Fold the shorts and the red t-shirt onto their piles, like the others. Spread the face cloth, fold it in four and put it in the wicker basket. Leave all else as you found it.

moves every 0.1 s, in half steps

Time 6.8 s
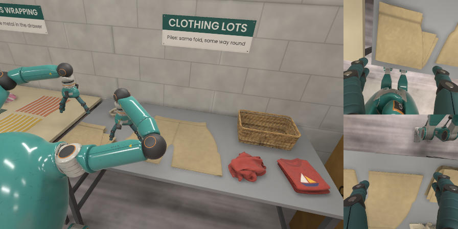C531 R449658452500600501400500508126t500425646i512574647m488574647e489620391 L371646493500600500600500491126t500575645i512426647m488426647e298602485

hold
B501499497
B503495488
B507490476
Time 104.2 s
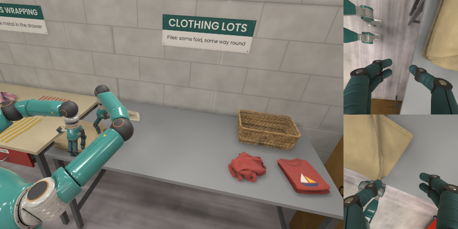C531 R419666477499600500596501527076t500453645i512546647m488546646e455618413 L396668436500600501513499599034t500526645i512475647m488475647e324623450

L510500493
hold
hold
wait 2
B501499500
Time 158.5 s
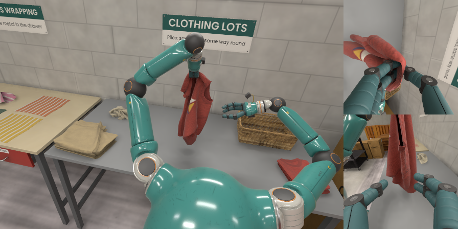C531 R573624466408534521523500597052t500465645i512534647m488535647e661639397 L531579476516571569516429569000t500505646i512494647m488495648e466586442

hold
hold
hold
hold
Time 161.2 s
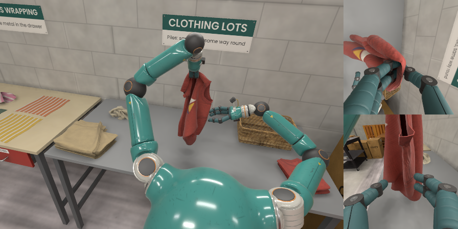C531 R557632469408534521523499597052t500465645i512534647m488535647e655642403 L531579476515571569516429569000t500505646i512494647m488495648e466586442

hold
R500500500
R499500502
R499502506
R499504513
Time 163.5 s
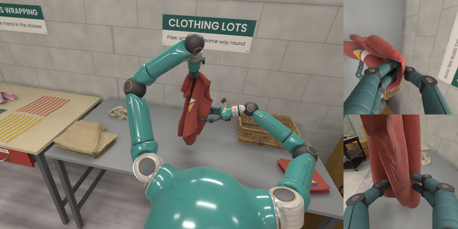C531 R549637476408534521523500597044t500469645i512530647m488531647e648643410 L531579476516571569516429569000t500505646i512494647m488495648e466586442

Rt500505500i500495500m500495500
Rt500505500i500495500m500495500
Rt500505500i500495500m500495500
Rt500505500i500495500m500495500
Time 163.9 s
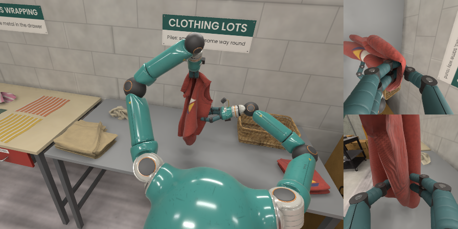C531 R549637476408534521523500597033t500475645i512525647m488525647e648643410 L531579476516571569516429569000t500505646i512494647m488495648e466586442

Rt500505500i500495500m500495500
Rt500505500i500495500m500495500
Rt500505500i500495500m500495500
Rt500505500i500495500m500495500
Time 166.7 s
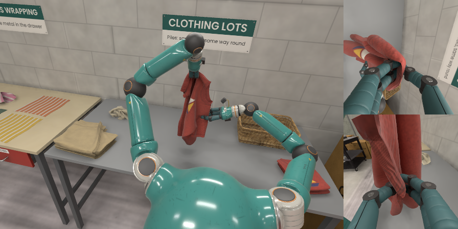C531 R549637476408534521523500597000t500494646i512504647m488505647e648643410 L531579476516571569516429569000t500505646i512494647m488495648e466586442

hold
hold
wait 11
R507494499504504495500 L499500502
R516488499508508488500 L497500503502500501500
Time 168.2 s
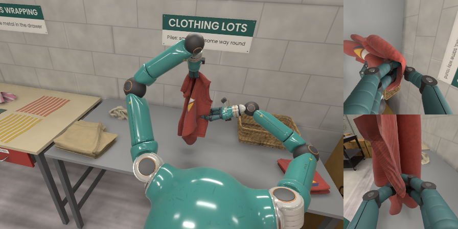C531 R550636476410536524525497597000t500494646i512504647m488505647e649642410 L531579476515571569516429569000t500505646i512494647m488495648e466586442

R528480497512510483500 L495500506503500499500
R532474497514512478500 L494500508503500499500
R534472498515514476500 L494502508504500500500
R532470497517516477500 L491502509504500500500
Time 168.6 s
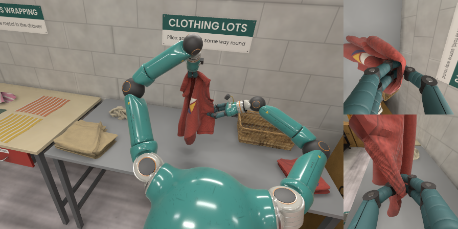C531 R557631476419546537532482593000t500494646i512504647m488505647e653632405 L530579478516569571515427567000t500505646i512494647m488495648e464587442

R532470497517516477500 L491502509503500499500
R529468498515514476500 L493502510503500499500
R527470499515514476500 L494502513505500498500
R524468500515514476500 L492502512
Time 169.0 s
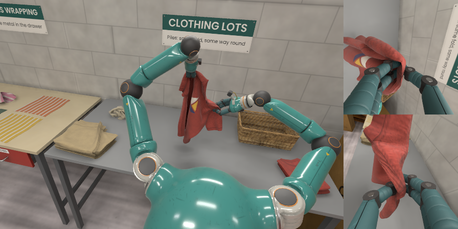C531 R564624475433554552538465586000t500494646i512504647m488505647e655621400 L528579480516566573515425565000t500505646i512494647m488495648e462589443

R524468500515516476500 L492502512503500499500
R522466499515516476500e496452480 L492502512504500500500
R520466500516514474500e489452486 L492504512504500500500
R516464503514514474500e484456493 L492504512503500499500
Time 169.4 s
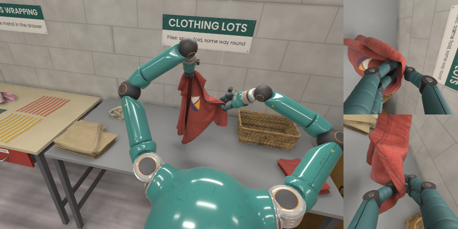C531 R569617476451558565539448576000t500494646i512504647m488505647e654611396 L526580483517564575514424563000t500505646i512494647m488495648e460590443

R514464504510514474500 L493504515503500499500
R515462505506514472500 L493506515504500500500
R515462505506514472500 L493506516504500500500
R513460506506514472500 L491506516503500499500
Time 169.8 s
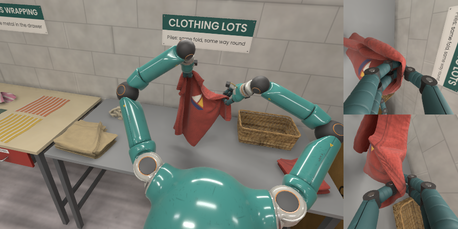C531 R573609477470562572534436569000t500494646i512504647m488505647e648602396 L525581486517562576514422561000t500505646i512494647m488495648e458592444

R512458508504514471500 L493508516503500499500
R511458509505514469500 L493508516504502500500
R511458509507514470500 L492510518504500500500
R511456509506514472500 L491510520503500497500
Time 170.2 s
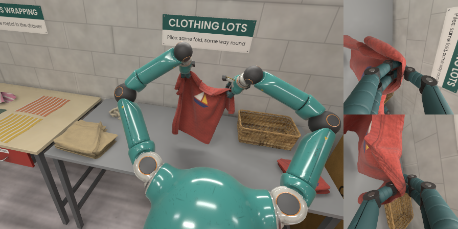C531 R576599479492563577526427563000t500494646i512504647m488505647e639594398 L523583490517560578514420559000t500505646i512494647m488495648e455594444

R510454511506512472500 L494512519503500499500
R508456512506512472500 L492512518504500500500
R506460511507512475500e457482513 L492510518
R503466508506512478500 L493508515503500499500
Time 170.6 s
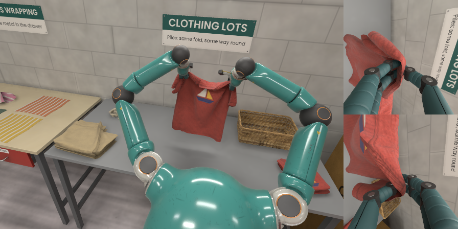C531 R578590482512560580516420558000t500494646i512504647m488505647e630587399 L521585494518558579513419557000t500505646i512494647m488495648e452597445

R503474508503508484500 L497506512
R502480505503506488500 L497504507
R501490503 L498502504
L499502502
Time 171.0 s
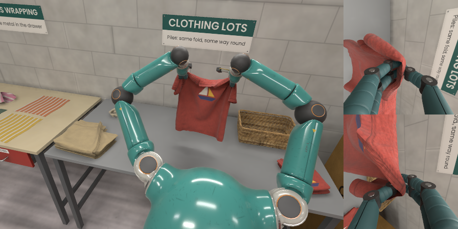C531 R578587482519557580513418556000t500494646i512504647m488505647e624585400 L521586496518558580513418556000t500505646i512494647m488495648e451598445

hold
hold
hold
hold
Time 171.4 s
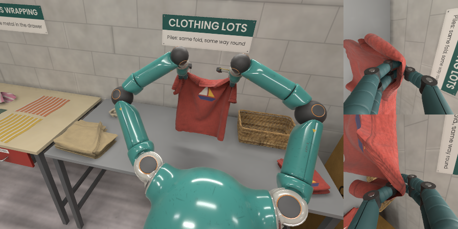C531 R578587482519557580513418556000t500494646i512504647m488505647e624585400 L521586496518558580513418556000t500505646i512494647m488495648e451598445

hold
hold
hold
hold
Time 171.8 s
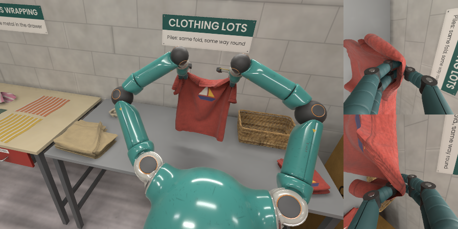C531 R578587482519557580513418556000t500494646i512504647m488505647e624585400 L521586496518558580513418556000t500505646i512494647m488495648e451598445

hold
hold
hold
hold
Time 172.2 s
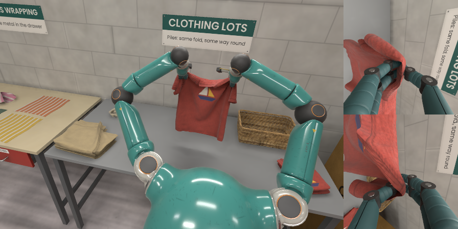C531 R578587482519557580513418556000t500494646i512504647m488505647e624585400 L521586496518558580513418556000t500505646i512494647m488495648e451598445

hold
hold
hold
hold
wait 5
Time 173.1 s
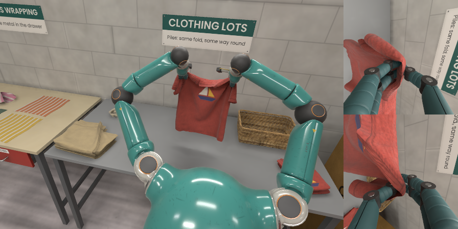C531 R578587482519557580513418556000t500494646i512504647m488505647e624585400 L521586496518558580513418556000t500505646i512494647m488495648e451598445

R503500512503500499500 L502500514503500499500
R506502529505500498500 L504500530505500498500e498500499
R512506547507500499500 L507504547507500499500
R514506557510500498500 L507504558512500499500
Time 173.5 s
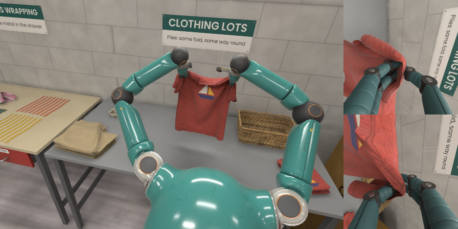C531 R580587490519554582512416552000t500494646i512504647m488505647e624587402 L522587504519554582512416553000t500505646i512494647m488495648e451599445

R516506562511500496500 L510508564512500499500
R516508562511500496500 L510508564512500497500
R514510561512500497500 L509510561512500497500
R514512561512500499500 L509512561510500498500
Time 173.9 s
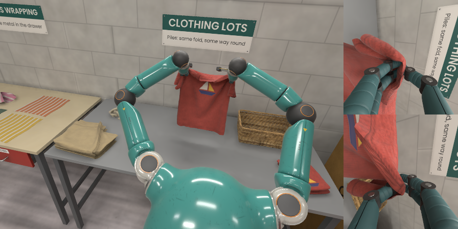C531 R583589504521546586510411545000t500494646i512504647m488505647e622591406 L524588518519547586510412545000t500505646i512494647m488495648e453602448

R514512561512498499500 L511512562510500498500
R516512562512500497500 L511512562512500497500
R515512564512500497500 L512512565512500497500
R513514568511500496500 L513514568512502497500
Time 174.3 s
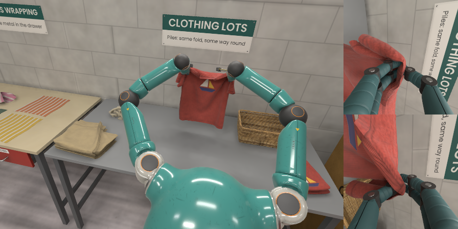C531 R587591518521539590509408538000t500494646i512504647m488505647e619595411 L527591532520539590509408538000t500505646i512494647m488495648e456606452

R518516572511500496500 L515516573512502497500e521514516
R519518575512500497500 L518518576512500499500e528510515
R518520572512500497500 L518520572512500499500e531516519
R515524564512498497500 L516524562512500497500
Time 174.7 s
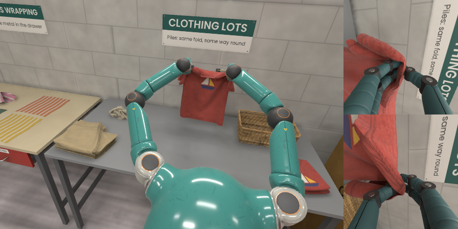C531 R591595534522531593506405530000t500494646i512504647m488505647e611602418 L531595548521531593507405530000t500505646i512494647m488495648e462609456

R510526551512498499500 L511526549512500497500
R507528532510500498500 L509530533510500498500
R501538507503500499500 L503538508503500499500
R497546488497500501500 L498546486496500500500
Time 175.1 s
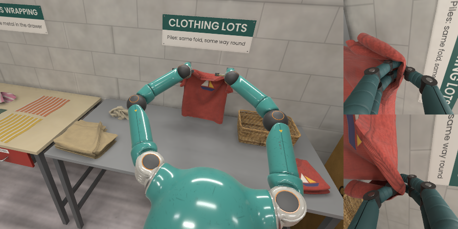C531 R591603540522527594505404526000t500494646i512504647m488505647e610607421 L532603554522527594506404526000t500505646i512494647m488495648e464614458

R495552472492500503500 L493550473491500500500
R492556464488500503500 L492554465490500502500
R491552461488500503500 L491552461489500504500
R490548460488500503500 L490550460488500503500
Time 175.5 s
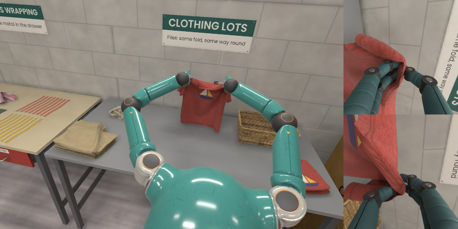C531 R590615532521534591507406534000t500494646i512504647m488505647e619609419 L530614546521534592508406533000t500505646i512494647m488495648e457617457

R490546458488500501500 L489546457488500503500e469498486
R489544456488500501500 L489544456488500503500
R490544454489500504500 L490542454488500501500
R490542454489500504500 L490544454488500501500
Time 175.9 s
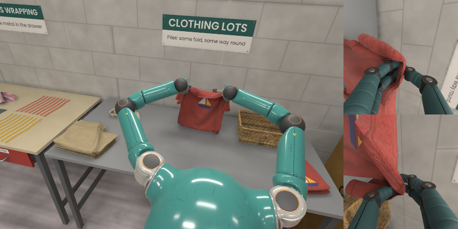C531 R588625522520542588509409541000t500494646i512504647m488505647e625609416 L528624536520542588509409541000t500505646i512494647m488495648e451618454

R488542453488500503500 L488544453488500503500
R488542453488500503500 L488544453488500503500
R490542454488500501500 L488542455489500504500
R490544454488500501500 L490544454488500503500
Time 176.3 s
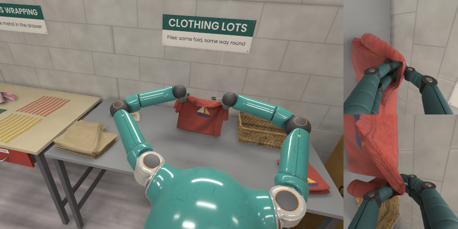C531 R585634511520550585510413549000t500494646i512504647m488505647e630610414 L525634525519550584512413549000t500505646i512494647m488495648e445619452

R489544456488502503500 L491544456488500501500
R489544456488502503500 L491544456488500501500
R489544456488500503500 L489544456488500503500
R489544456489500504500 L489544456488500503500
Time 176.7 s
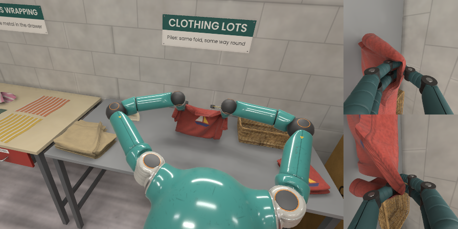C531 R583645501519557580513418556000t500494646i512504647m488505647e633611413 L523644515518557580513418556000t500505646i512494647m488495648e441620450

R489542456489500504500 L489542456488500503500e482496487
R488542455488500501500 L490542454489500504500
R490542454488500501500 L490542454489500504500
R490544454488500503500 L489546456488500503500
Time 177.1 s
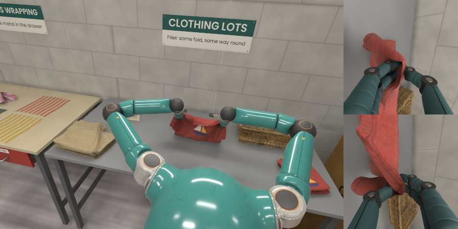C531 R580654491518564575514423562000t500494646i512504647m488505647e636613413 L521654505517564575515423562000t500505646i512494647m488495648e438621447

R489544456488500503500 L489544456488500501500
R488544455488500501500 L488542455488500501500
R488542453490500502500 L488540453490500502500
R488540453490500502500 L488542453490500502500
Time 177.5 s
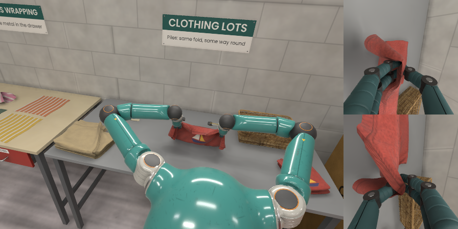C531 R578664481516570570515428568000t500494646i512504647m488505647e637615413 L518663495516570570516428568000t500505646i512494647m488495648e435622445

R488542453490500502500e502504501 L490542454490500502500
R488542453490500502500 L490542454489500504500
R490536458490500502500 L490536458490500502500
R492530465490500502500 L492530465491500500500
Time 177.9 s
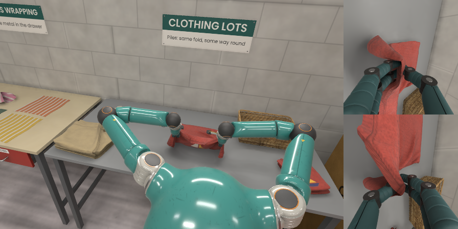C531 R576672471515575565516433573000t500494646i512504647m488505647e638617413 L516672485515575565517434573000t500505646i512494647m488495648e433623444

R494522475 L494522475493500501500
R495516482496500500500 L495516482
R498508490497500501500 L498508490497500501500
R499502497
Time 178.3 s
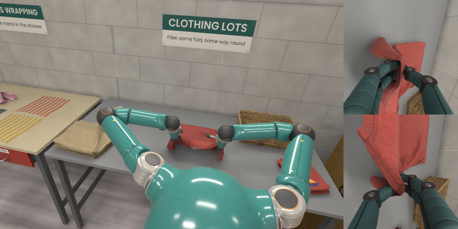C531 R575675468515576563517435574000t500494646i512504647m488505647e638618414 L515675482515577563517436575000t500505646i512494647m488495648e432624444

L502500501
hold
hold
hold
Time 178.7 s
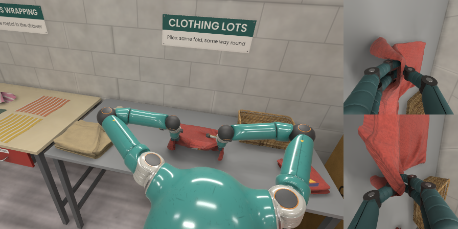C531 R575675468515576563517435574000t500494646i512504647m488505647e638619414 L515675482515577562517436575000t500505646i512494647m488495648e432624444

hold
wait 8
B497500500
B487499500
B472498500
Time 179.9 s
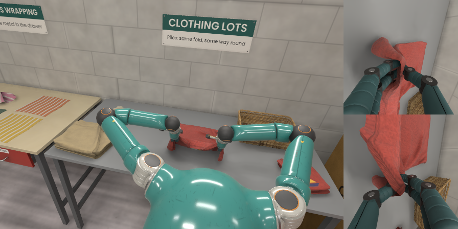C531 R574676465515577563517436575000t500494646i512504647m488505647e637618412 L515675479514577562517436575000t500505646i512494647m488495648e432624442

B458496500
B450495500
B449495500
B455496500
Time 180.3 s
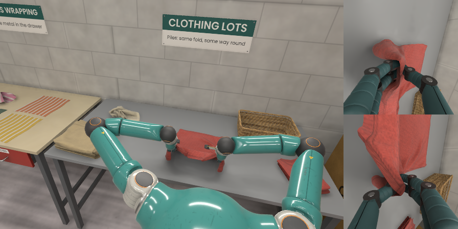C531 R569675443515576563517435574000t500494646i512504647m488505647e633618392 L510675457515577563517436575000t500505646i512494647m488495648e427624422

R501502503 B467498500
B483499500
hold
hold
